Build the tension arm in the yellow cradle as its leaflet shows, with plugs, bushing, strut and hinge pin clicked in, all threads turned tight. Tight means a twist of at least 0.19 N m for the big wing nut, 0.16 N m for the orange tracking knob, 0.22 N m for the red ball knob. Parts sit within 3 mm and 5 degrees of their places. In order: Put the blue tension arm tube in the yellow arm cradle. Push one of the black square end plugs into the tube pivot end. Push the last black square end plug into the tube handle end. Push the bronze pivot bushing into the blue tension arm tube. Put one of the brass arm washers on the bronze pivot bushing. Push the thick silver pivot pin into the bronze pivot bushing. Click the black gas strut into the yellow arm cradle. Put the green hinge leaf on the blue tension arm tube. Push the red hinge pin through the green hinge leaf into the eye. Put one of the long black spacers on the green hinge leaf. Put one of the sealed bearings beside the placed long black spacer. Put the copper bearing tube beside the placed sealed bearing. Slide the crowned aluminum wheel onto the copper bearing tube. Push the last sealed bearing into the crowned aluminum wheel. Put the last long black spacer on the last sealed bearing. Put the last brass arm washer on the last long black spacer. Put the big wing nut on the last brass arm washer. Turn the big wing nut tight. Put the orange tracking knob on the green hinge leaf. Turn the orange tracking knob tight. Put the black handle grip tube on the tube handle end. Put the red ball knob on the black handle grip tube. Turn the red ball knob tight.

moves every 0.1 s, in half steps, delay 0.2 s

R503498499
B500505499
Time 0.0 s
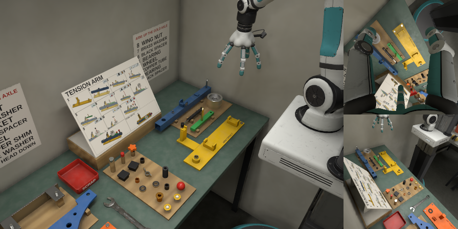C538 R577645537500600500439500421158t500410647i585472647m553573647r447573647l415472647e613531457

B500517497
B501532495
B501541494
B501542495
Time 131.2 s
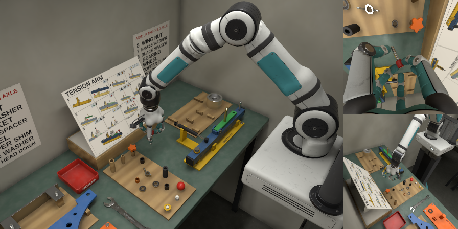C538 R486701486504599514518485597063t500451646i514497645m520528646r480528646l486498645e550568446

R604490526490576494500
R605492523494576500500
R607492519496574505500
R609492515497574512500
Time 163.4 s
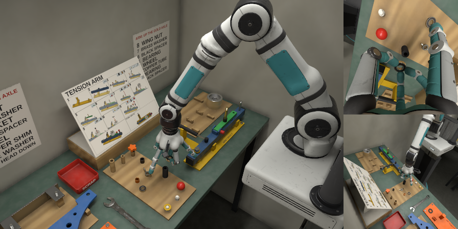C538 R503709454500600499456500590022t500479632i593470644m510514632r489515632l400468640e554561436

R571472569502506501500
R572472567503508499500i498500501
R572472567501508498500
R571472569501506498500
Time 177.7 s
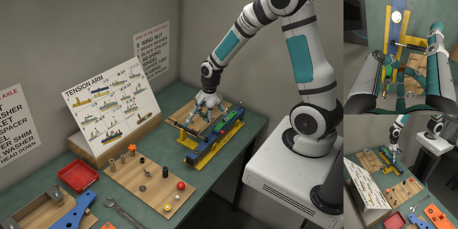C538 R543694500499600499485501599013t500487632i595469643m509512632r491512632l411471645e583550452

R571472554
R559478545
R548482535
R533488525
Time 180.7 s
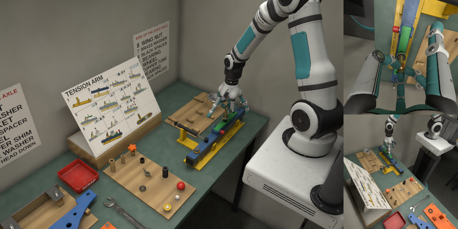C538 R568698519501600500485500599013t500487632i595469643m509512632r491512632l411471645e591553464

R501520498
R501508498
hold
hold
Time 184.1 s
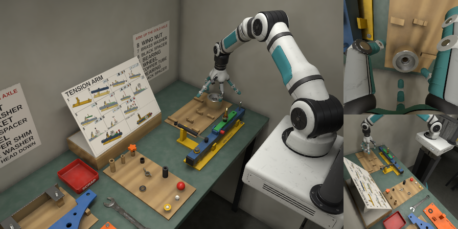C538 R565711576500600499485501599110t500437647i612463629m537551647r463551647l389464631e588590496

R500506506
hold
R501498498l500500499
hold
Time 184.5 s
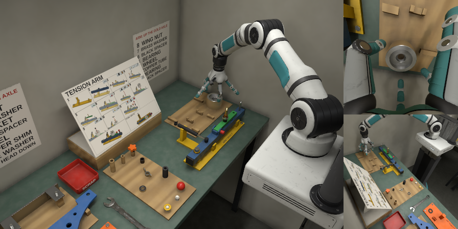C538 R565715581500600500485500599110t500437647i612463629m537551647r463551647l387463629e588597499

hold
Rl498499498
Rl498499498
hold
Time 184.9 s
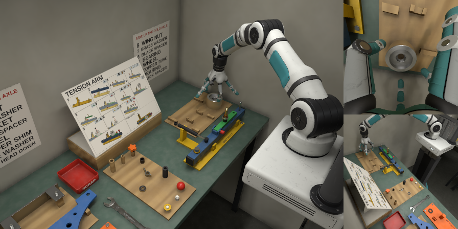C538 R565715581500600500485500599110t500437647i612463629m537551647r463551647l391465632e588597499

Rl496499496
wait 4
R499496497
hold
hold
hold
R502512496499502502500t500503500m498497500r502497500l498499498
R500528496t500504500m497496500r503496500
R499536497t500504500
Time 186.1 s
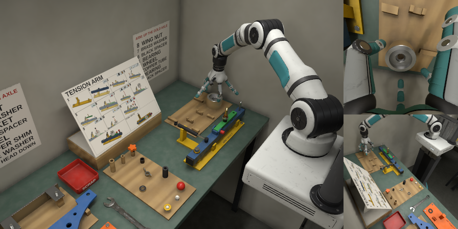C538 R564715581500600500485500599110t500437647i612463629m537551647r463551647l389464631e588597499

R498536499t500504500m497496500r503496500
R502530496t500504500m497496500r503496500
R502518496t500504500m497496500r503496500
R501506498t500505500m497496500r503496500
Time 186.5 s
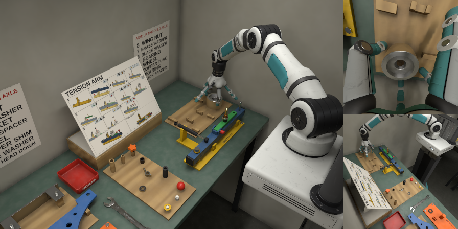C538 R564724581500600499486500599099t500442647i612463629m534546647r467546647l389464631e587602501

Rt500505500m497496500r503496500
Rt500505500m497496500r503496500
Rt500505500m497496500r503496500
Rt500505500m497496500r500499500
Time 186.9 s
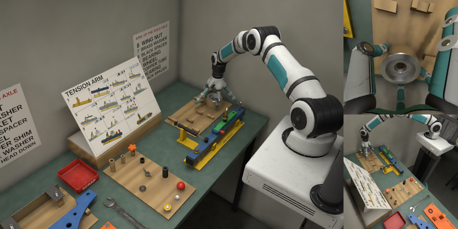C538 R564726581500600500486500599088t500448647i612463629m530542647r470542647l389464631e587604501

Rt500506499m497496499r503496499
Rt500518495i496501504m491487496r510486496l501500501
Rt500529490i494502505m484478492r517477492l504501503
Rt500532487i494502505m483476490r518475490l506502505
Rt500531488i494502505l506502505
Ri494502505l506502505
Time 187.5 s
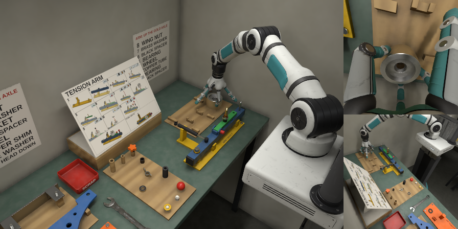C538 R564726581500600500486500599082t500452646i610464632m528539646r471540646l391464632e587604501

Ri494502505m483476491r517476491l506502505
Ri494502504
hold
hold
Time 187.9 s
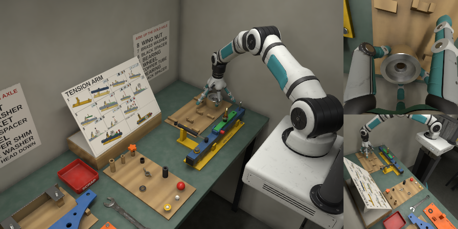C538 R564726581500600500486500599081t500452646i602467638m528539646r471540646l398466638e587604501

Ri496501502
R499494497i495502503
hold
Ri496501502r518476491
hold
R501486498
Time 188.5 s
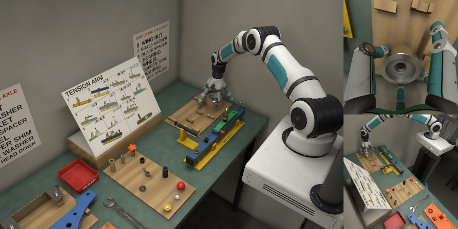C538 R564726581500600500486500599081t500452646i594470643m528539646r471540646l400467640e587604501

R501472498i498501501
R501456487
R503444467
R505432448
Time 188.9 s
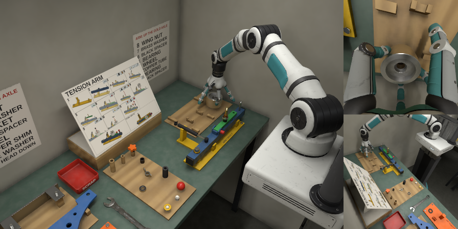C538 R564723581499600500486500599081t500452646i591470644m528539646r472540646l400467640e587602501

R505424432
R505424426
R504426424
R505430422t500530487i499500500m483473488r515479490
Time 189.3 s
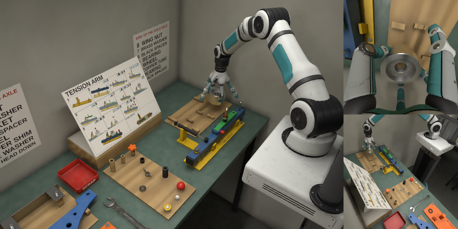C538 R565709569499600500486499599080t500452646i590471645m528540646r472539646l400467640e588585494

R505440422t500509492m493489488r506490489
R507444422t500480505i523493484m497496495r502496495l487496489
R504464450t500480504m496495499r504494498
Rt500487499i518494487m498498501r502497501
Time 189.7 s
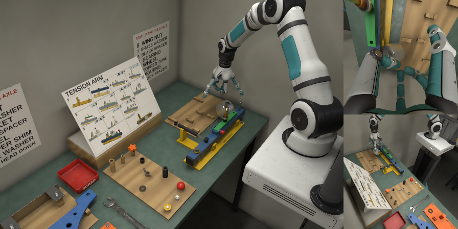C538 R566694553499600501486499599014t500486631i590471645m509512632r491512632l400467640e590566480

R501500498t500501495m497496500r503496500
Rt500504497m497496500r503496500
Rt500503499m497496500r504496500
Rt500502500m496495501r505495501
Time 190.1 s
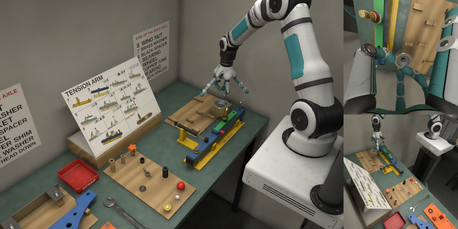C538 R566691549500600500486500599019t500469633i613463629m507509633r493509633l388463629e591562475

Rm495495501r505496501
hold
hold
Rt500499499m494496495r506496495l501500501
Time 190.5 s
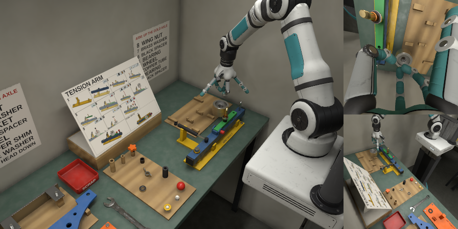C538 R566691549500600500486500599013t500472633i613463629m506504636r494504636l387463629e591562475

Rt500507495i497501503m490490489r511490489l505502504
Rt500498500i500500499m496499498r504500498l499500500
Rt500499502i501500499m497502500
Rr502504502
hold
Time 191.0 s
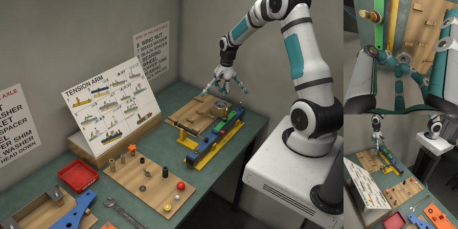C538 R566691549500600500486500599009t500475630i611464631m506499634r495499633l390464632e591562475

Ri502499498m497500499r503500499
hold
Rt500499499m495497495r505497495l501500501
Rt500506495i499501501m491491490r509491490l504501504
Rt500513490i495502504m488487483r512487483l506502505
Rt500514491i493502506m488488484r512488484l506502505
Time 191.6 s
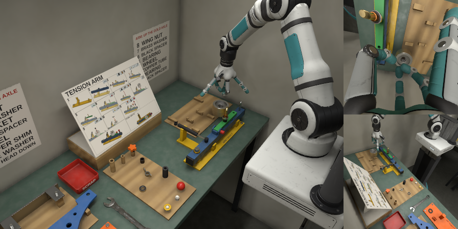C538 R566691549500600500486500599011t500472633i612464630m506502636r494502635l387463629e591562475

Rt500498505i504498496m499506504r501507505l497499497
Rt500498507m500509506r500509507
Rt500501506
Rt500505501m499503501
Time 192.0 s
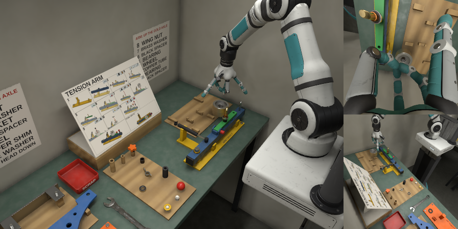C538 R566691549500600500486500599007t500481627i605466636m506495630r495494629l392465633e591562475

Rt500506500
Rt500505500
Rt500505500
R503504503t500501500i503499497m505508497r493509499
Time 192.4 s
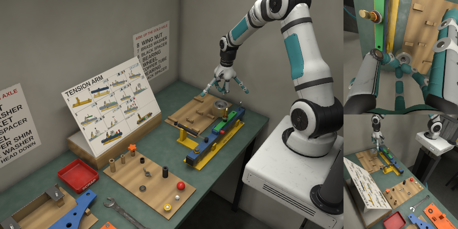C538 R566691549500600500486500599005t500484632i610464632m507502635r494502635l388463629e591562475

R505514513500498500500t500496500m507511498r491513501
R509528525500494500500t500492500m507513498r493513498
R512546538500492500500t500490500m506512500r495511498
R516558544502492501500t500490500m505510500r495510498
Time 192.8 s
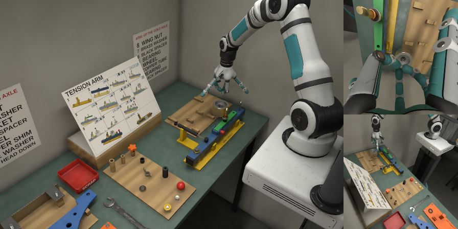C538 R567692550500600500485500599011t500486633i611464631m510508633r489508635l388463629e591563477

R515566541502492501500t500489500m506510500r494510499
R512562533500492500500t500489503m506510503r494510503
R508552527501494498500t500489507m506510507r494510507
R507538520503496499500t500490509m504507508r496507508
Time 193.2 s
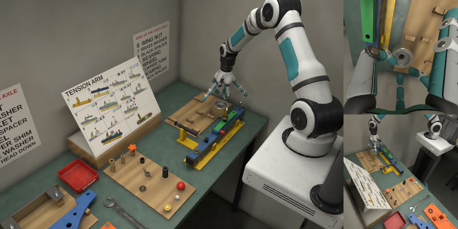C538 R569705559499600500479500598039t500473633i611464631m517521633r483521632l388463629e591574487

R506526511t500491510m506509511r494509511
R504514506t500491507m506509508r494509508
Rt500490503m506510504r494510504
Rt500489501m506509501r494509501
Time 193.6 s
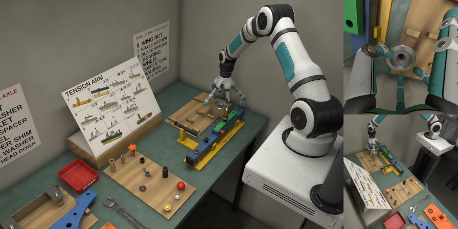C538 R571715564500600500476500597065t500459643i611463631m524532642r476532642l388463629e590582492

Rt500489500m506509500r494509500
Rt500488500m507509500r493509500
Rt500490500m505507500r495507500
Rt500494500
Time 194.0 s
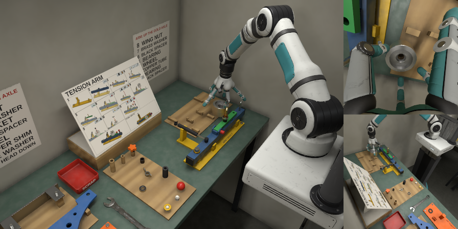C538 R571715565500600500476500597093t500446647i611463631m532544647r468544646l388463629e590583493

hold
hold
Rm501501500
hold
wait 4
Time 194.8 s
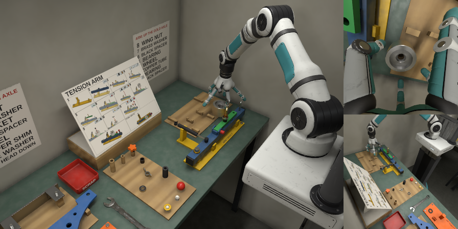C538 R571715565500600500476500597110t500437646i611463630m537551647r463551646l388463629e590583493

hold
hold
hold
R501500498
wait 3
R502512496t500503500m498497500r502497500
R500526496t500505500m497496500r503496500
R499536497500498500500t500505500m497496500r503496500
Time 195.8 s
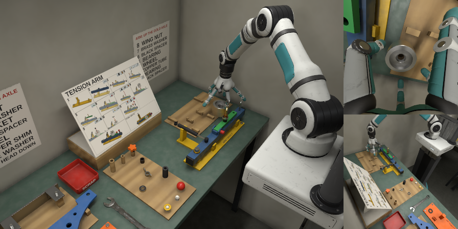C538 R571716565500600500476500597110t500437646i611463630m537551647r463551646l388463629e590583493

R499538497t500505500m497496500r503496500
R501528498t500505500i501500499m497496500r503496500
R501518498t500505500m497496500r503496500
R501508498t500505500m497496500r503496500
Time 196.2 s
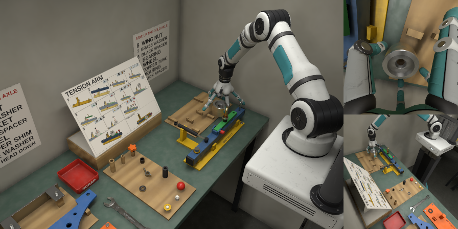C538 R571723565500600500475500597100t500442646i611463630m534547647r466546646l388463629e589588495

Rt500505500m497496500r503496500
Rt500505500m497496500r503496500
Rt500505500m497496500r503496500
Rt500499500m497496500r501500500
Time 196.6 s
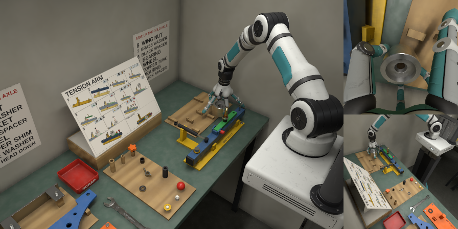C538 R571726565500600500475500597088t500449646i610464632m531542647r470542647l388463629e589590496

Rt500506499m497495499r504495499l501500501
Rt500519495i499500500m490487496r510486496l505502504
Rt500531489i497501503m484479492r516478492l506502505
Rt500533488i495502505m483477491r517476491l506502505
Rt500533488i495502504m482476491r518475491l506502505
Ri495502504l506502505
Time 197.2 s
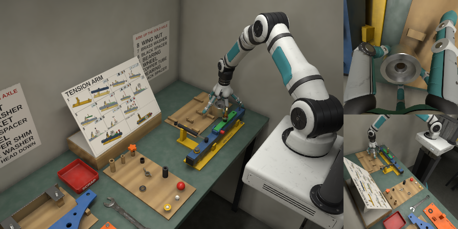C538 R571726565500600500475500597082t500452646i607465634m529540646r471540646l391465633e589590496

Ri497501502l506502504
R501494498i498501501l506502504
R501482498l506502504
R502464496m483475491l507502504
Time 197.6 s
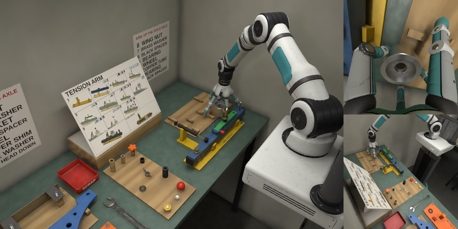C538 R571726565500600500475500597081t500452646i601467639m528540646r472540646l398467638e589590496

R501442487l507502504
R500422474
R497410462r517475490l505502502
R498408454
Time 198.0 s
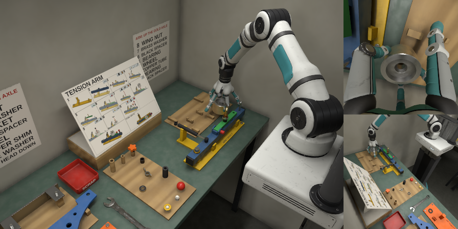C538 R571720564500600500475500597081t500452646i595469643m529540646r472540646l406469643e590585494

R499410445
R498414438
R496418433
R497422429
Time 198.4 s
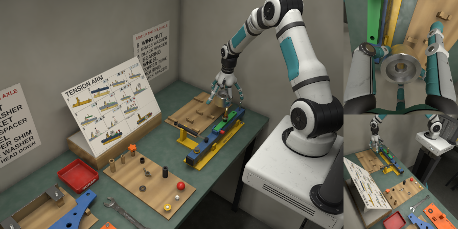C538 R570701554500600501475500597081t500452646i595469643m529540646r472540646l411471645e591568482

R498422428
R498426428
R496442427
R497462425
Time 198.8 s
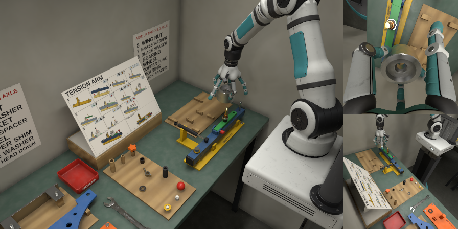C538 R570685539500600501475499597081t500452646i595469643m529540646r472540646l411471645e594554466

R497486434
R498504447
R499512467
R501510481
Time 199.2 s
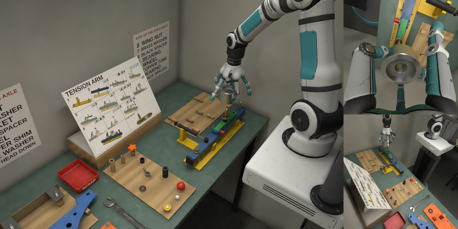C538 R569677523500600501475499597081t500452646i595469643m529540646r472540646l411471645e596546452

hold
R502496496
hold
hold
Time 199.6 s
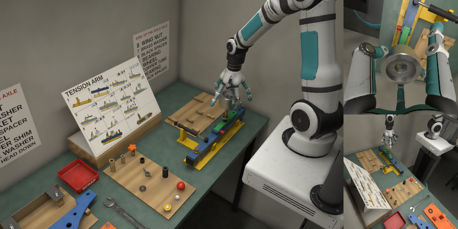C538 R568680518500600500475500597081t500452646i595469643m529540646r472540646l411471645e596546451

hold
R503496499
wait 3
R501504498
R501516498
R501520498
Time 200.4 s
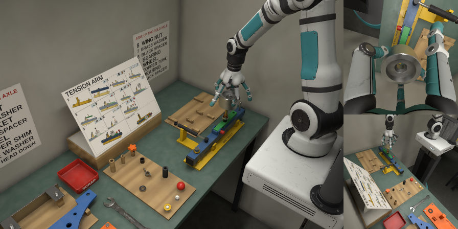C538 R568680518500600500475500597081t500452646i595469643m529540646r472540646l411471645e596546451

R503518499
R503522497
R503530497
R501536498
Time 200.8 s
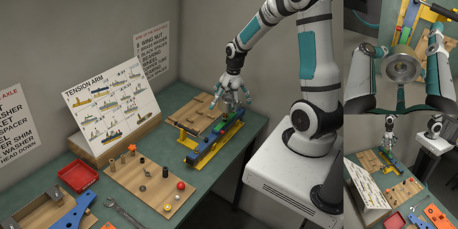C538 R568685518500600500475500597081t500452646i595469643m529540646r472540646l411471645e595547455

R500534500
R501524498
R503516499
hold
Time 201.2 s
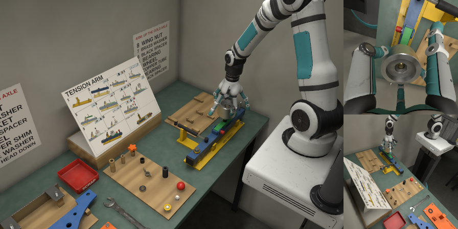C538 R568693518500600500475500597081t500452646i595469643m529540646r472540646l411471645e592551460

hold
R501494498
hold
hold
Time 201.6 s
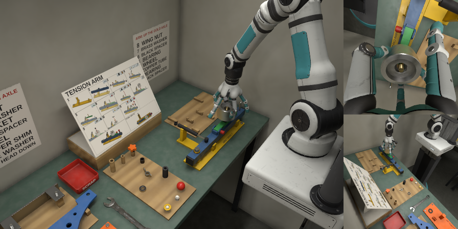C538 R568696518500600500475500597081t500452646i595469643m529540646r472540646l411471645e592552462

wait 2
R503500499502500501500
R502506501
R503510499
R501510498
R501510498
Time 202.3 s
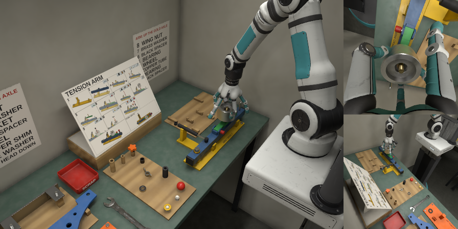C538 R568697518500600501475499597081t500452646i595469643m529540646r472540646l411471645e591552463

R500510500
R503510499
R503506499
R503500499
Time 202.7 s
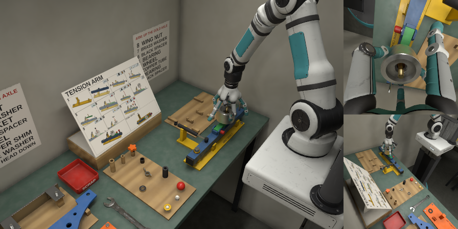C538 R568701519500600501475499597081t500452646i595469643m529540646r472540646l411471645e590554465

R501496498
hold
hold
R501500498t500525492i504499498m487481493r513480493
R501498498500502500500t500509499i501499499m495493499r505493499
